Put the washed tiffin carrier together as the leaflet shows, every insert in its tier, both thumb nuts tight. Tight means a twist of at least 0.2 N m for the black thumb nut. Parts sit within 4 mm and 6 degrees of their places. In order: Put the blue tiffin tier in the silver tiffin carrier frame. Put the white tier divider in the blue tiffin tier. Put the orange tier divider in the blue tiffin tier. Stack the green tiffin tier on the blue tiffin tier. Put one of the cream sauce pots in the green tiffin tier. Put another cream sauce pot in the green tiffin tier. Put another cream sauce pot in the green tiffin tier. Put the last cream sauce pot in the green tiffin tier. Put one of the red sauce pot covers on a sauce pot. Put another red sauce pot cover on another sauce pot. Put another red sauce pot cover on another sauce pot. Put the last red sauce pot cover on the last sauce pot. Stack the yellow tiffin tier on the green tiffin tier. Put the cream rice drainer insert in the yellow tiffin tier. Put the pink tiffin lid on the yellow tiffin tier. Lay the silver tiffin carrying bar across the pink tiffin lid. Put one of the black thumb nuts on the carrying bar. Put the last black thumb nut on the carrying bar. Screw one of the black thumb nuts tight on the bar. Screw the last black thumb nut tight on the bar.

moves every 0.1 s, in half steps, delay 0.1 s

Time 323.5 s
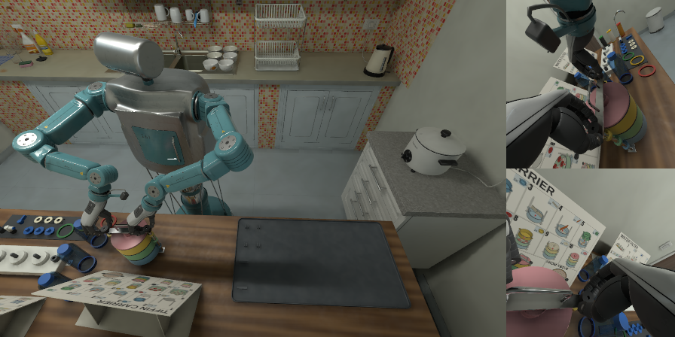C548 R360694352499600500442500419019t516530624i521564625m504565625e308634401 L399694353500600500586500551019t515470624i522435625m504436625e486616373

R496498500501494498500i500501500m500501500 L498496499498496499500t501500500i500499500m499499500
R496498500500494500500t500499500i500502500m500502500e492490503 L497498501498494499500t501500500i500498500m500498500
R499500502500472500500t500499500i500502500m501503500e478484510 L499500502501470498500t501501500i500498500m500497500
R501502503500430500500t500498500i500503500m500503500 L501502503501430498500t500502500i500497500m500497500
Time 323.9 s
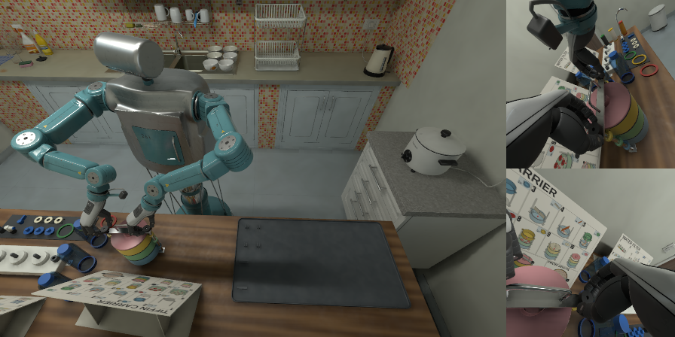C548 R360694352500600500445500416023t516528624i521566625m504566625e307634401 L399694353500600500584500554023t515472624i521434625m503435625e486616373

R498502505500400500500t500496500i500503500m500503500 L499500502500400500500t500504500i500497500m500497500
R498500505501388498500e427478553 L498500499497388501500t500503500i500498500e432534481
R498500504501392498500t499497500 L499500497497392501500t500503500
R499500502499402497500m500501500e462466532 L499500497498402499500
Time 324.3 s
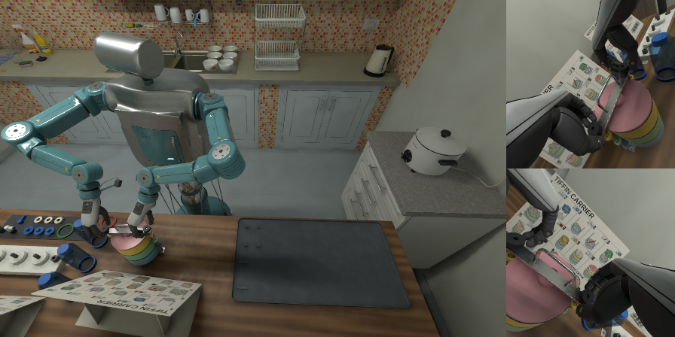C548 R360694353499600501504501400030t516525624i521570625m504569625e294630409 L399694354500600501537499593029t515475624i521430625m504431625e478623371

R497502501501412498500 L498502499500412500500m500499500e419520491
R499498497500422500500 L500502500501420498500
R500498496498430499500 L501500498501428498500e439514500
R500500496498432499500 L502500496500432500500e445508502
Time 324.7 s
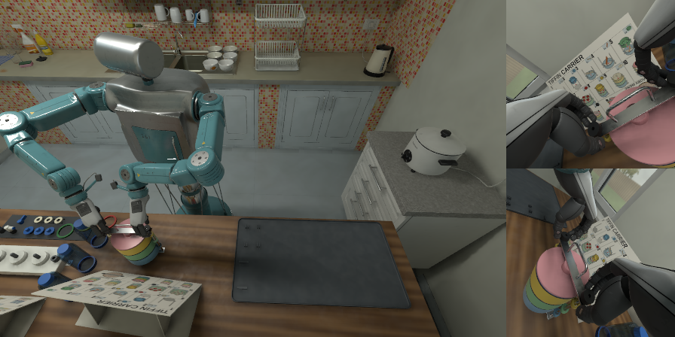C548 R359694353499600501563501422032t515524624i521570625m504570625e289623413 L399694353500600500473500596031t515476624i521430626m504430625e462628368

R502500496501444498500 L502500496498446499500
R503500499501468498500 L501500498498472499500
hold
R501498503
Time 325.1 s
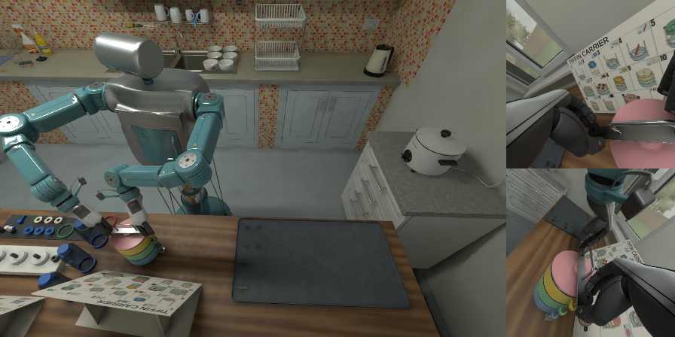C548 R360694353500600500587500451032t515524624i521570625m504570625e291625412 L399694353500600500440500580032t515476624i521430626m504430625e454630369

hold
Rt500502500i500499500m500498500 Lt501497500i500503500m501502500
R500500500500502500500t500505500i500496500m500495500 L497502501t501494500i500506500m501505500
R500500500499504502500m500495500 L497502503503502499500
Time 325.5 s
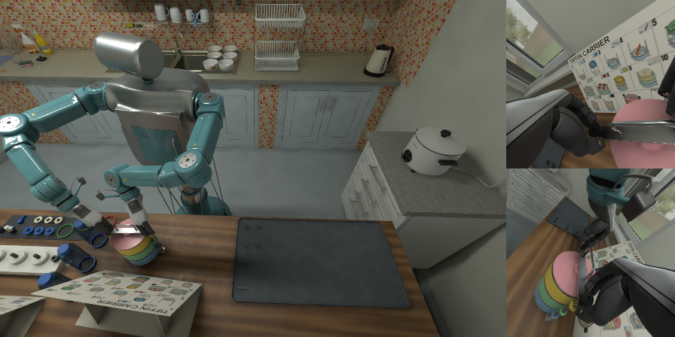C548 R360694353500600500587500451030t515524624i521569625m504569625e290625412 L399694353500600500440500580029t515475624i521431626m504431625e454630369

R500500500499504502500t500504500i500496500m500495500 L498502504503504499500t500495500i500506500m500505500
R500500500500504500500t500504500i500496500m500495500 L499500502500506500500t500500499i500502500m500499500
Rt500499500i500496500m500499500 Lt500495498i499506498m500501499
R499500502500506500500t500503499i500499500m500499499 L500500500500506500500t501489497i499509497m500503499
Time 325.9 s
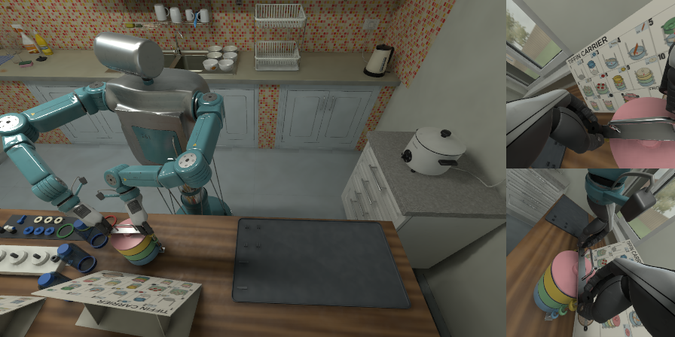C548 R360694353499600500586500449022t515528624i521565625m504565626e290625412 L399694353500600500442500581022t515471625i522434626m504435625e454630369

R499502502500526500500t501509498i500497499m500497499e497490503 L499500502500526500500t501485496i499512496m500504498
R498502504500550500500t501514496i499494498m500495498e492496508 L500500504500550500500
R500500504500564500500t501510497i499495498m500496498e488518512 L500498504502564501500t500491498i500509498m500502500
R500500504500572500500i499493498m501495498 L500498504502572501500
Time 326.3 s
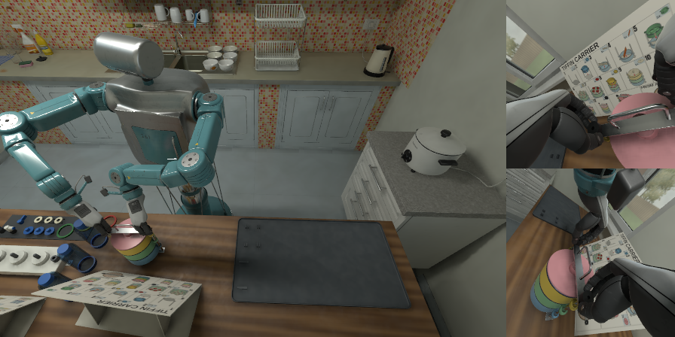C548 R360694353499600500575501434020t515530624i521565625m504565626e290623413 L399694353501600500458500591019t516469624i521435626m504435624e458628368

R501500503500582500500t502510497i500492498m501494498 L501498503500582500500t500490497i499511497m500503499e573478503
R503498499500590500500t502512497i500491498 L503500503499590502500t500488496i499512496m500504498
R503498499498602499500m500493498 L503500503502600501500t500487496e588474514
R503498499498610499500 L504498502502606501500
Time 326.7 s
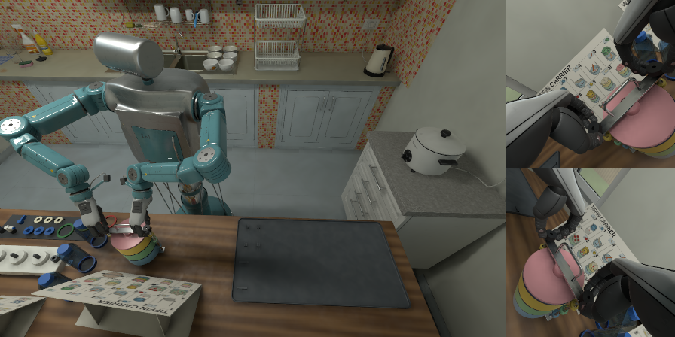C548 R360694353500600501528501404019t515531624i522565625m504565625e291629412 L399694353500600500514500599019t516469624i521435626m504435625e472624369

R503498497500608500500i499491497e573522449 L504498502502606501500e569468522
R502498496502602501500 L502498501502602501500
R501498498500572500500 L499496497499572502500
R500498500499532502500t502511497i499494498m500496498 L499496497498532504500
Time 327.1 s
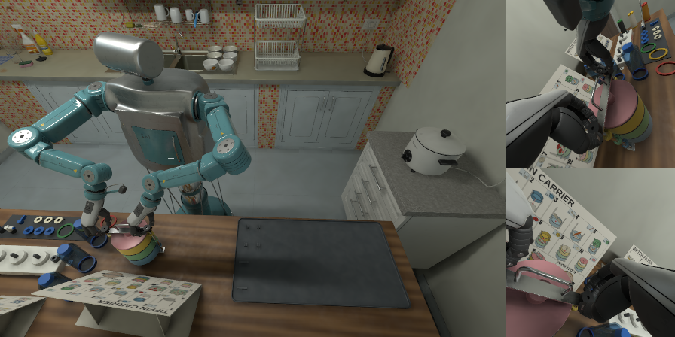C548 R360694352500600500455500411019t515530624i522564625m504564625e304634403 L399694354501600501578499563019t515469624i522435625m504435624e485617373

R499498502t502513496i499492498m500495498 Lt501488497
R499498502500500500500t502510497i499494498m500496498 Lt500492498i499509498m500502500
Rt501508498i499495499 L498496499500500500500t501491497i499509497m500503499
Lt501489497i499511497
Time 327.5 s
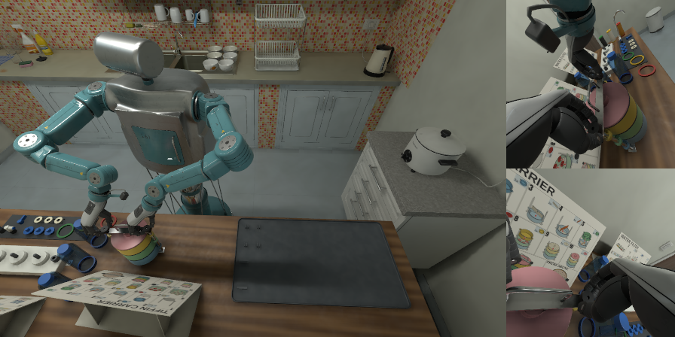C548 R360694352500600500442500418019t515530624i521565625m504564625e308636401 L399694353500600500586500551019t515470624i521435625m504435625e486616373

Ri500494498 Lt501490497i499509497
Rt501506499i500496499m501498499 Lt500493498i500506498m500502499
R500498500500498500500t500501500i500499500m500499500 L500498500500498500500t500498500i500501500m500501500
R498498499500496500500t500499500i500501500m500501500 L498498499500496500500t500501500i500499500m500499500
R498498499500494500500t500499500i500502500m500501500 L498498499500494500500t500501500i500498500m500498500
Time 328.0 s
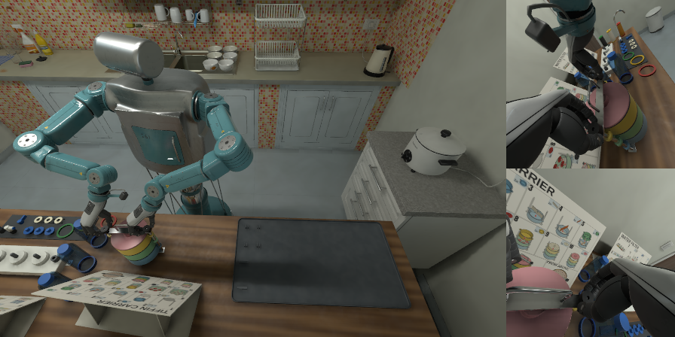C548 R360694352500600500443500418021t516529624i521565625m504565625e307636401 L399694353500600500586500552020t515471624i521435625m504436625e486616373

R500500500500482500500t500498500i500502500m500502500 L500500500501482498500t500501500i500498500m500497500
R501502503500442500500t500498500i500503500m500503500e457482523 L503502503501442498500t500501500i500497500m500497500
R500502504500406500500t500497500i500503500m500504500 L501502503500406500500t500503500i500496500m500497500
R498500505500390500500t500497500 L497500501497388501500
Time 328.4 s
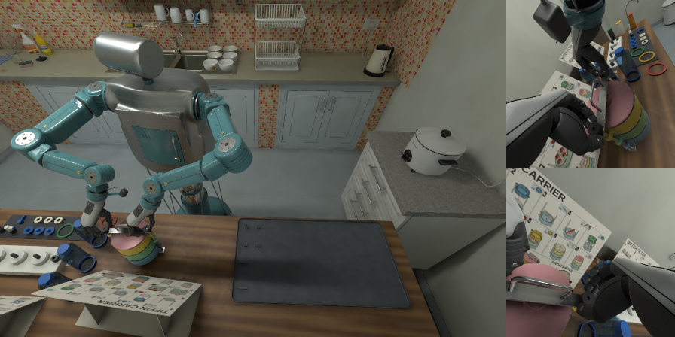C548 R360694352500600500460500409025t515527624i521568625m504567625e303634403 L399694353501600501574499567025t515473624i521432626m504433625e485619373

R497500503500390500500m500502500e435474548 L498500499498390499500e417530479
R497500501501398498500t500498500i500501500 L498500499500398500500m500499500
R497500501501406498500e475460522 L498502499500408500500t500501500e415520489
R500500500501416498500 L500502500499418497500
